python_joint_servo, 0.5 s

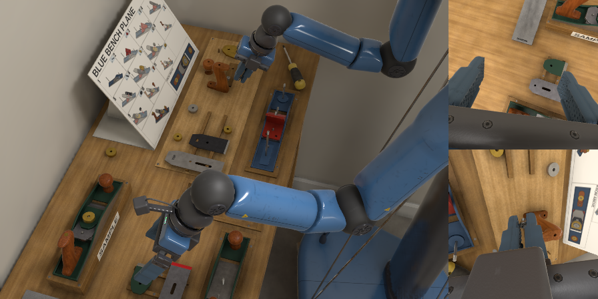R joints 6 -5 117 -1 -89 -89, 474 -259 158, 37 -5 -93, 92 -11 38, 10. L joints 15 20 105 0 -90 159, 629 362 290, 55 15 -82, -5 -98 -20, 94. Torso joints 845. Base. Camera 455 839 1269, 4 -60 -80, -100 -6 0
right.servo_j([0.104, -0.093, 2.036, -0.013, -1.557, -1.560])
right.gripper.move(0.010)
left.servo_j([0.260, 0.352, 1.831, 0.001, -1.574, 2.774])
left.gripper.move(0.094)
torso.move(0.845)
base.move(0.000, 0.000, 0.000)

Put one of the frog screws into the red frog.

right.servo_j([-0.127, -0.106, 1.885, -0.006, -1.750, -1.228])
right.gripper.move(0.008)
